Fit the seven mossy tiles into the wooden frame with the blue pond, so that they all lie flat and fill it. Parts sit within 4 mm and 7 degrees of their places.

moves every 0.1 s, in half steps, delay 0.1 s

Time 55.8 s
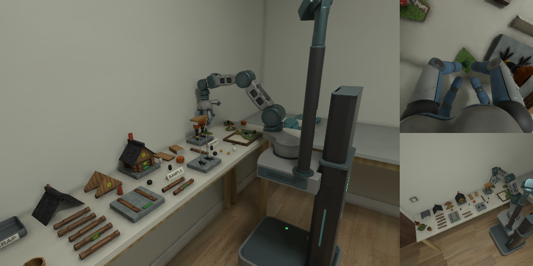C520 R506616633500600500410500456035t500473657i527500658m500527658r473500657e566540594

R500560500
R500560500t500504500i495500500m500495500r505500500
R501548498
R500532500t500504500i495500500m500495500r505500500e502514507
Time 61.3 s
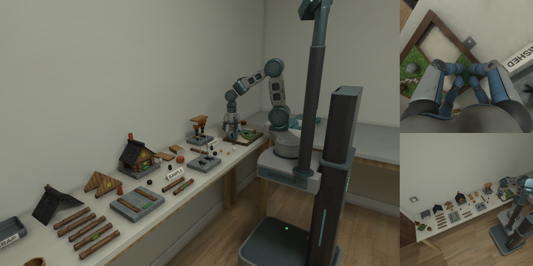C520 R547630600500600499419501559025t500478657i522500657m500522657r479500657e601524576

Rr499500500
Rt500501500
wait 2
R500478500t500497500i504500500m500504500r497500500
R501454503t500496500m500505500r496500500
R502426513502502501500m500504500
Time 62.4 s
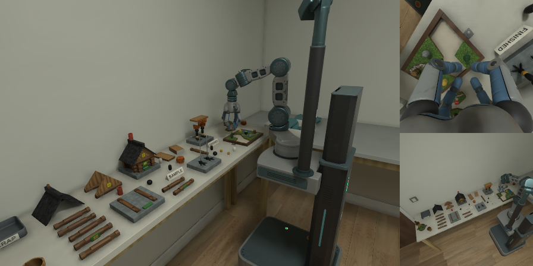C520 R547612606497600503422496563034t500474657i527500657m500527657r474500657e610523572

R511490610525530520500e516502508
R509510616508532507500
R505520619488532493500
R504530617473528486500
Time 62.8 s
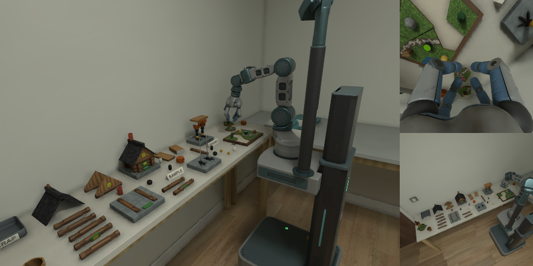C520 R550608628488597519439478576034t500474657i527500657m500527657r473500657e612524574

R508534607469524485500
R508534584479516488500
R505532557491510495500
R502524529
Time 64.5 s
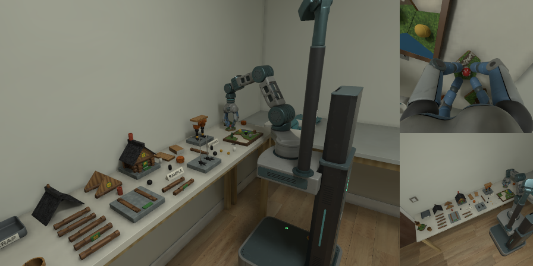C520 R552628654500600500454500589029t500476657i524500657m500525657r476500657e592535600

Ri495500500m500496500r504500500
R500500500t500504500i495500500m500496500r504500500
Rt500504500i495500500m500496500r504500500
Ri499500500m500496500r499500500
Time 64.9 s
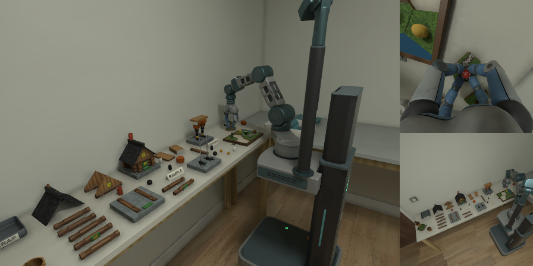C520 R552629654500600500454500589021t500480657i519500658m500520657r480500657e592535601

Rt500499500i498500499m500499500r501500500
Rt500504498i491500496m500493497r508500497
Rt500508496i485500492m500487493r515500493
Rt500512494i481500489m500483490r519500490
R501488498
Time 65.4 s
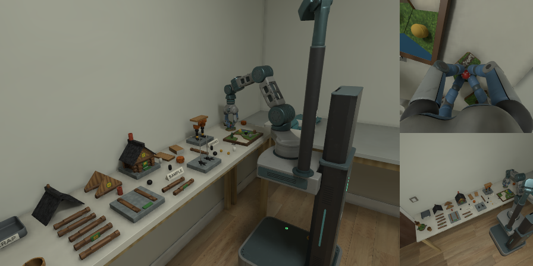C520 R552629654500600500454500589017t500482657i517500657m500518657r481500657e592535601

R501466496i482500491
R502444484500486500500m500484492
R504430461500460500500
R507436441500440500500
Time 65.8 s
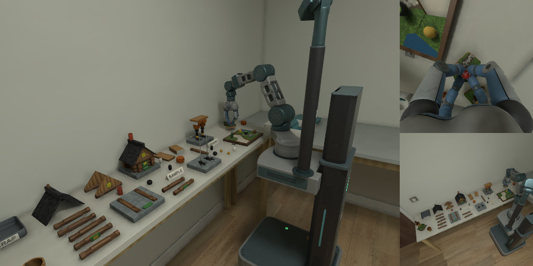C520 R552621651500600500447500585016t500482656i517500657m500517656r482500657e593533598

R510456431500432500500
R509478429498428499500
R509490429499428497500e537486462
R509496429499428497500
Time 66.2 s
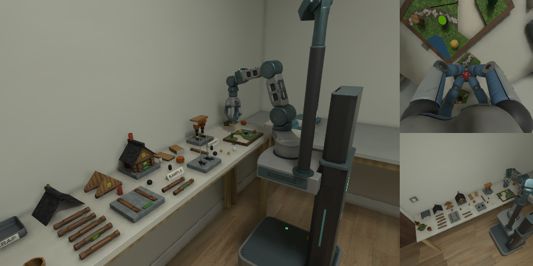C520 R554613637500600500413499550016t500482656i517500657m500517657r482500657e601528588

R512500428498428499500
R509510422498428499500
R509520416498430499500
R509532422498444499500
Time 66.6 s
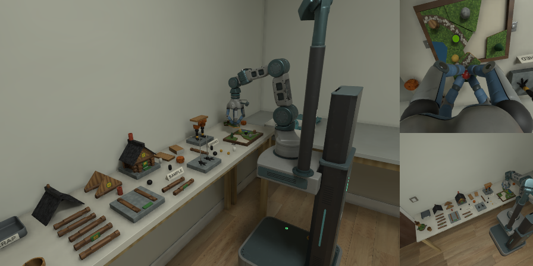C520 R556614621500600500400500500016t500482656i517500657m500517657r482500657e608525580

R508544443500468500500
R505544468500488500500
R502532488
R499518497
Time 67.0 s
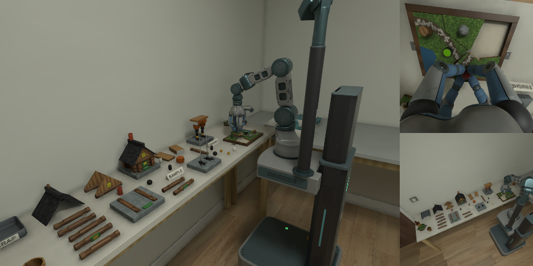C520 R557622611500600501402500479016t500482656i517500657m500517657r482500657e611524576

R500508500
R500502500
hold
hold
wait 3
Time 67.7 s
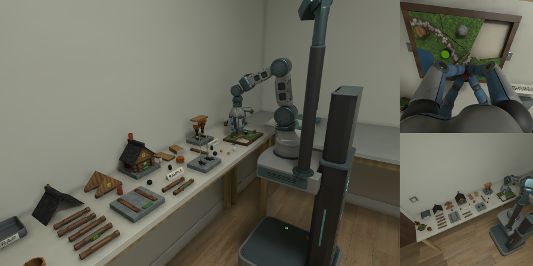C520 R557624611500600500402500479016t500482656i517500657m500517657r482500657e611524576

R500502500
R499506497498502499500
R499508497498504499500
R498510499
R500510500
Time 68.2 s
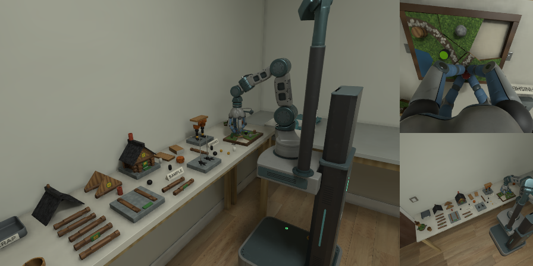C520 R557625611500600499402500481016t500482656i517500657m500517657r482500657e610525577

R500510500
R500508500
R499506502
R499504502
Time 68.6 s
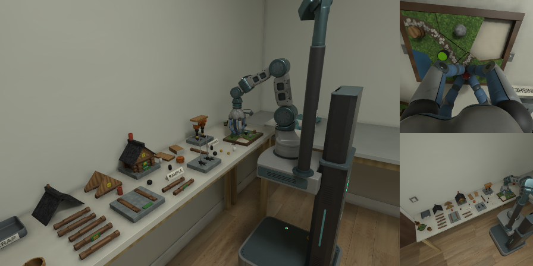C520 R557627611500600499402500481016t500482656i517500657m500517657r482500657e609525578

hold
R500502500
hold
hold
Rt500507496i486499493m500488494r514499493
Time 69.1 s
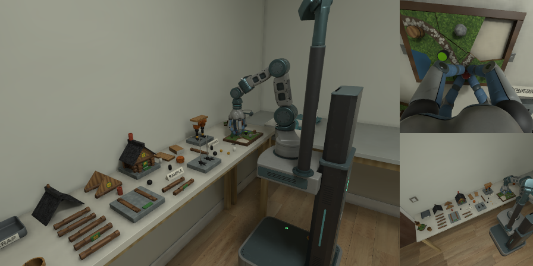C520 R557628611500600499402500481017t500482656i517500657m500517657r481500657e608525578

Rt500503499i495500498m500496498r505500498
Rt500499500i501500500m500501500r499500500
Rt500497500i503500500m500503500r497500500
R500500500t500495500i505500500m500505500r495500500
hold
Rt500498500i505500500
Rt500499500m500502500
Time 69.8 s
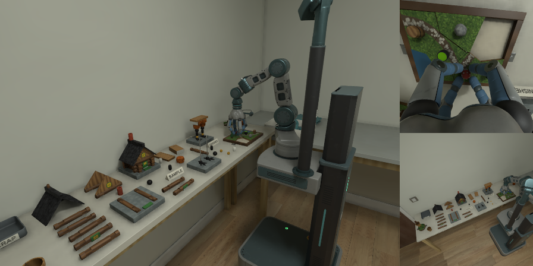C520 R557628611500600499402500481027t500477657i522500658m500522657r477500657e609525578

Rt500499501r499500500
Rm500502501
Rt500499501
Rt500499500
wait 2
R499476502t500498500i502500500m500502500r498500500
R498452510
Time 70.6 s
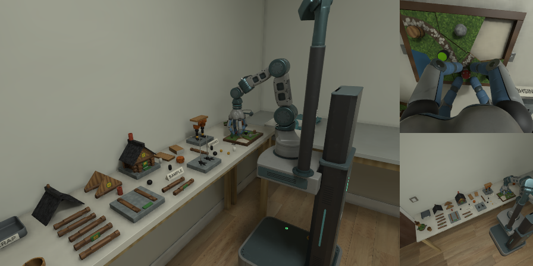C520 R557628611500600499402500481031t500475658i525500658m500525658r475500657e609525578

R497434537503502503500i502500500r498500500
R495432566509504505500
R493446589526508516500
R493466600545512527500
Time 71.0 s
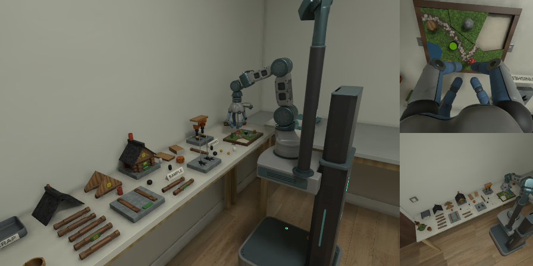C520 R556616618498600502402499482034t500473658i526500658m500527658r473500657e611524577

R496484605556514533500
R494494609557516531500
R492500614537518522500
R491502618511518510500
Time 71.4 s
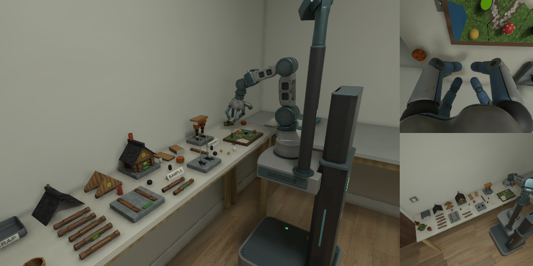C520 R555611641481591536402484488035t500473658i527500658m500527658r473500657e617524574

R488506619481518495500
R486508614459516483500
R487510604454514481500
R490512590457510482500
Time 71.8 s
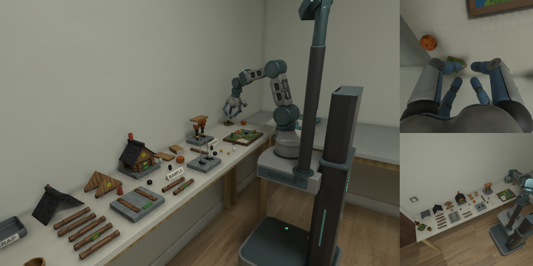C520 R553612664487595530401485502035t500473658i527500658m500527658r473500657e603529590

R494512581461510484500
R493518572472508490500e425590600
R492524563485506494500
R496520539494502498500
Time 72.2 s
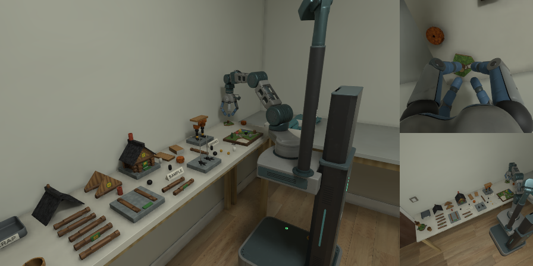C520 R552615681499600502401498512035t500473658i527500658m500527658r473500657e586546615

R498516518
R499510508
hold
hold
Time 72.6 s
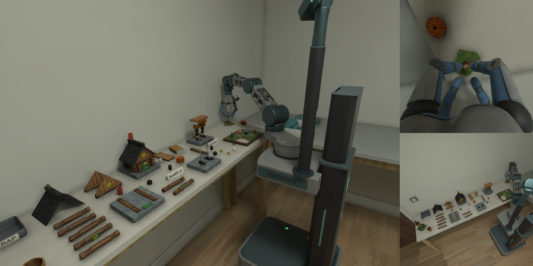C520 R551619686500600499401500513035t500473658i527500658m500527658r473500657e582554621

R500500500
hold
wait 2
R500518500
R500536500
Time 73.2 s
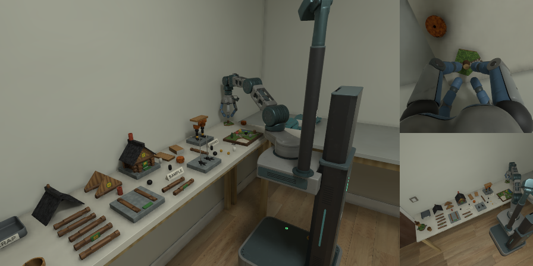C520 R551619687500600500401500513035t500473658i527500658m500527658r473500657e582554621

R501548498
R500546500t500505500i494500500m500494500r505500500
R500536500
R498526499t500505500i494500500m500494500r505500500
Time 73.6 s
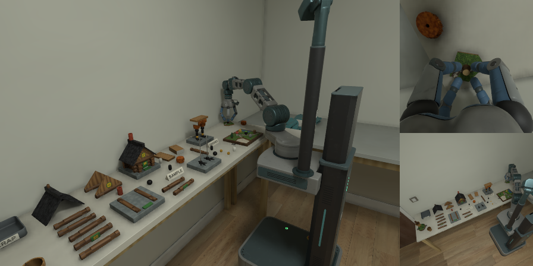C520 R551627686500600500401500513033t500474658i526500658m500526658r474500657e582555622

Rt500505500i494500500m500494500r505500500
R500504500t500505500i494500500m500494500r505500500
Rt500505500i494500500m500494500r505500500
Rt500506500i494500500m500494500r505500500
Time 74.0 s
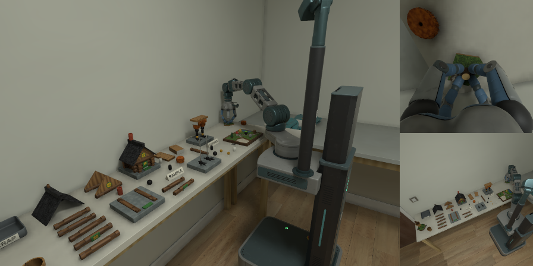C520 R551631686500600500401500513019t500481658i518500658m500519658r480500657e582556622

Rt500501500i498500499m500498499r501500500
Rt500505497i491500495m500491495r507500496
Rt500509494i485500491m500484491r514500492
Rt500513493i480500489m500480489r519500490
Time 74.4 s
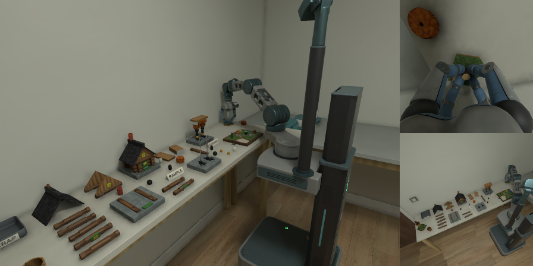C520 R551631686500600500401500513015t500483658i517500658m500517658r482500658e582556622

Ri482500490
R501486498t500511494r517500491
R500464494t500509495i485500491m500484491r514500492
R503440475500512500500t500508496i487500493m500487493r512500494
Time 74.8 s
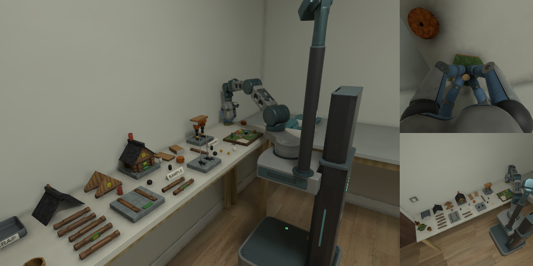C520 R551630686500600500401500513013t500484657i515500657m500516658r483500657e582555622

R506424449500532500500
R510422421500550500500m500486492
R514432403500562500500t500510495i485500492m500484491r514500492
R514448397498570499500t500511495i483500491m500482490r516500491
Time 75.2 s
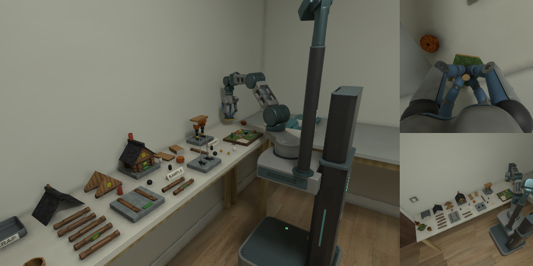C520 R552616677499600500405499532014t500483657i516500657m500516658r483500657e585543613

R514460397498574499500i482500490m500481490r517500491e534442419
R512468402498574499500e535454423
R514472405498574499500
R510476408498574499500
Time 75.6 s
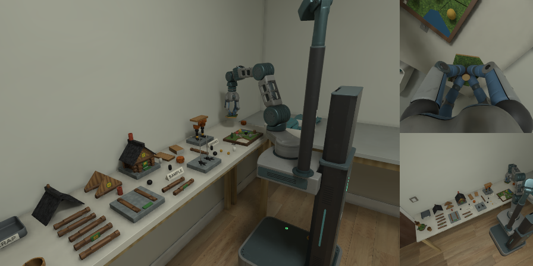C520 R555607656500600501433499574013t500484657i515500657m500516657r483500657e593530594

R510480410498574499500
R511482412497574501500
R511484412497574501500
R511486410496574499500
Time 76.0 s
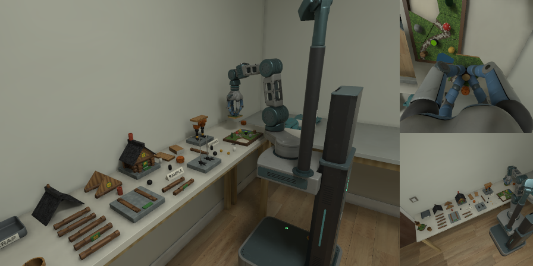C520 R557602637500600501480499598013t500484657i515500657m500516657r483500657e598524578

R510490408496574499500
R511494406498574499500
R514500403500572500500
R513514400498572499500
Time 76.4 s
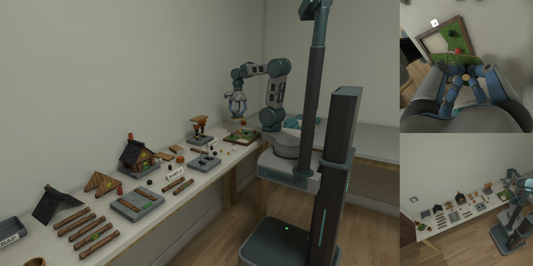C520 R559600618500600501533500594013t500484657i515500657m500516657r483500657e605524563

R514530397497574501500e541526428
R509536416498560499500e533526444
R507530451498536499500e518516468
R501524479498518499500
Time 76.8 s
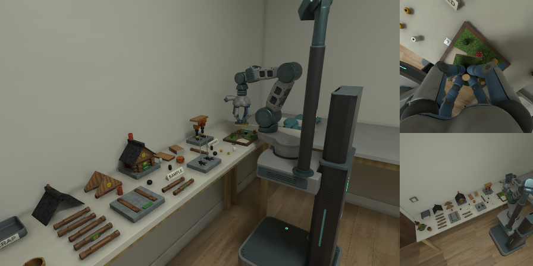C520 R562605598500600501574500568013t500484657i515500657m500516657r483500657e613529548

R502522488498512499500t500509495i485500492m500484491r514500493
R502522488500512500500t500508497i487500494m500487493r511500495
R500520487500512500500
R500520487500510500500r512500494e506502500
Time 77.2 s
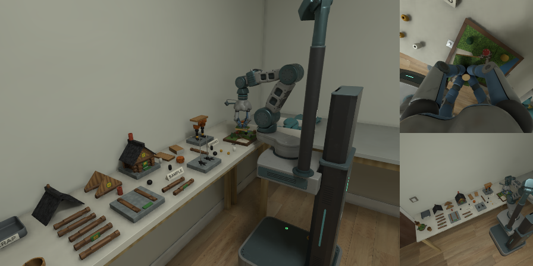C520 R563610595500600500581500558013t500483657i515500657m500516657r483500657e613530545

R502520488500510500500t500508496e517500513
R503520492500512500500e534494540
R502522490499512502500e549486571
R502534490499510502500t500509495i486500492m500485492r513500493e543480582
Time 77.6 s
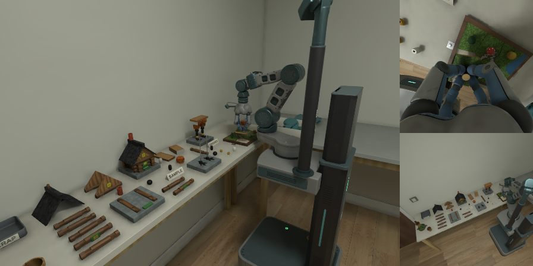C520 R563614592501600500586499552014t500483657i516500658m500516657r483500657e617530548

R502550490499506502500t500510495i484500491m500483491r515500492e519476577
R500550494500504500500t500511494i482500490m500481490r517500491e499480555
R501534496e493488531
R501516498e496494516
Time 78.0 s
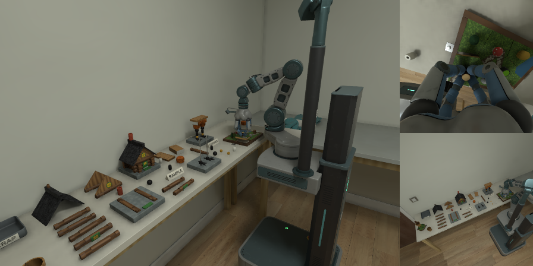C520 R563623591501600500588499547013t500484657i515500657m500516657r483500657e621526563

R500506500e499496508
hold
hold
hold
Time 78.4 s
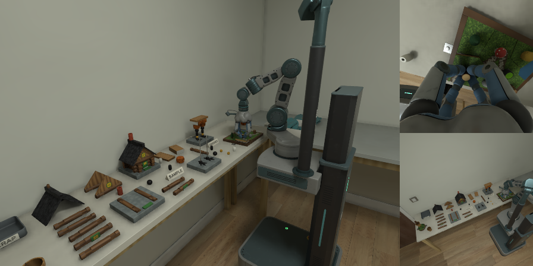C520 R563626590500600500588500547013t500484657i515500657m500516657r483500657e621525566

R500500500
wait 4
R500504500501502498500
R500508500503504497500
R498510499e493496512
R498510499e495496513
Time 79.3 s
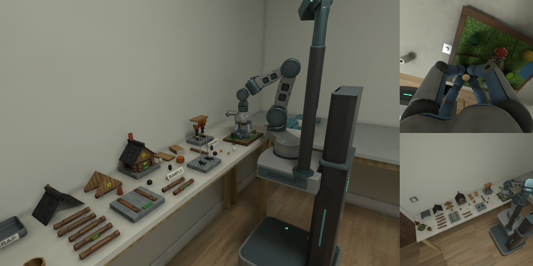C520 R563627590502600501589498545013t500484657i515500657m500516657r483500657e620525566

R502510501e497498509
R500510500e496498505
R498506499e496498505
R500504500e498498506
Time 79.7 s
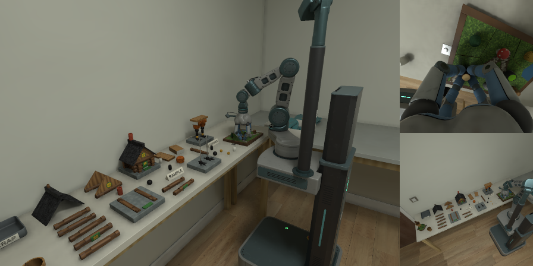C520 R563629590502600502589498545013t500484657i515500657m500516657r483500657e619524568

Rt500509496i485500492m500483491r514500493
hold
hold
Rt500506497i490500495m500489494r510500495
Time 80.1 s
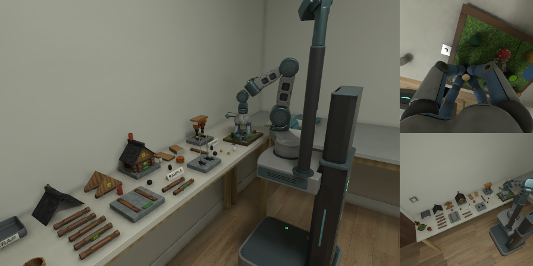C520 R563629590502600502589498545013t500483657i515500657m500516657r483500657e618524569

Rt500501499i498500499m500497499r502500499
R500498500t500499500i502500500m500502500r498500500
R500496500t500497500i503500500m500504500r496500500
Rt500494500i508500500m500508500r494500500
Rt500492500i509500499m500508499r493500500
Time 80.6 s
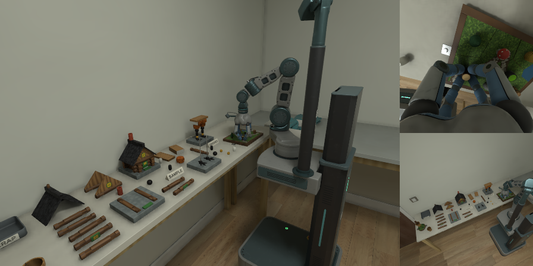C520 R563629590502600502589498545019t500481657i518500658m500519658r480500657e619524569

Rt500495500i506500500m500506500r496500500
Rm500502500
hold
R500488500t500488500i512500500m500512500r487500500e509498505
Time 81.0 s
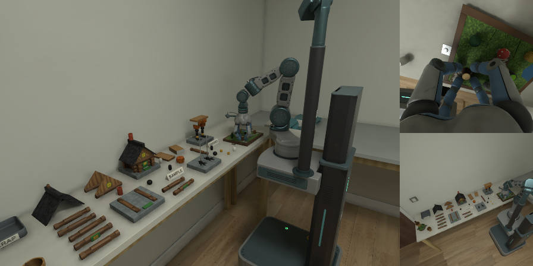C520 R563629590502600502589498545031t500475657i525500657m500525658r475500657e619524569

R500468500t500486500i514500500m500514500r485500500e522498504
R500438500i513500500
R501412498501500503500t500494500
R501394498504500506500
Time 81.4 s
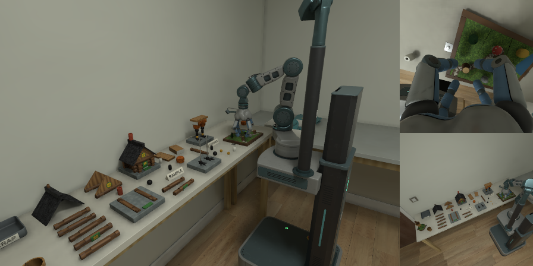C520 R563620590501600502589498545057t500462657i538500658m500538658r462500657e623524569

R503388499509500510500
R500398500509500512500
R498418499507498509500
R500444500
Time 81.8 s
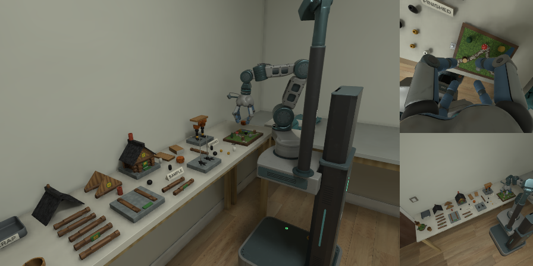C520 R563598590494600507589502545060t500460657i539500658m500539658r460500657e635527566

R501464498502500501500
R500480500
hold
R498500499
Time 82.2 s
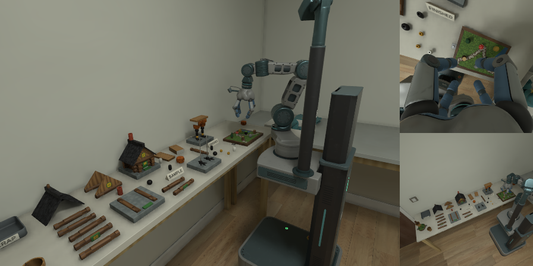C520 R563591590492599509589503545060t500460657i539500658m500539658r460500657e638528568

hold
hold
hold
hold
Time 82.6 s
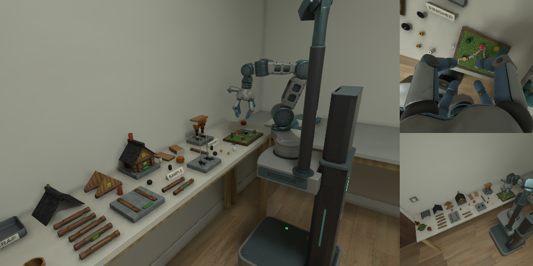C520 R563591590493599509589503545060t500460657i539500658m500539658r460500657e637528568

hold
hold
hold
hold
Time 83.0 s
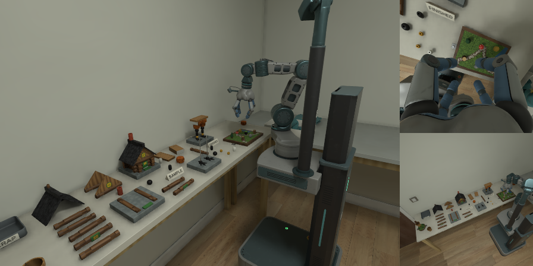C520 R563591590493599509589503545060t500460657i539500658m500539658r460500657e637528568

hold
hold
hold
hold
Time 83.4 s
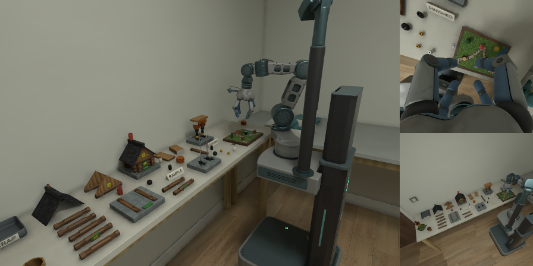C520 R563591590493599509589503545060t500460657i539500658m500539658r460500657e637528568

done
